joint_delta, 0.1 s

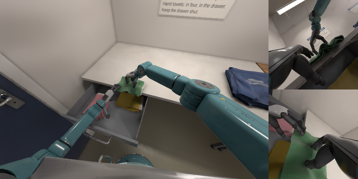R joints 78 -3 -84 42 75 -43 -6, 616 71 848, 1 0 -100, 64 77 0, 52, tips 16 17 124, 21 83 126, 4 86 125. L joints 10 22 -19 82 -20 21 41, 555 168 812, 73 -40 -55, -48 26 -83, 90, tips 15 6 125, 21 -99 125, 4 -99 125. Torso joints 299. Base. Head 5 50. Camera 148 7 1350, 64 6 -77, 9 -100 0

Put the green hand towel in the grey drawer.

R498499500497501500497495t500501500i500497500m500495500 L500500500500500499500499t500500500i500500500m500500500 B500500500
